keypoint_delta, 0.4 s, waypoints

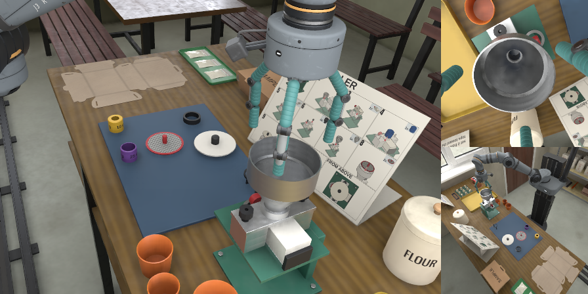R 128 374 508, 3 100 0, -68 2 73, 126. Base. Camera 710, 4 60 80, 100 -7 0

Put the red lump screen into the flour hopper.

R499495501501499501500500500 B500500500
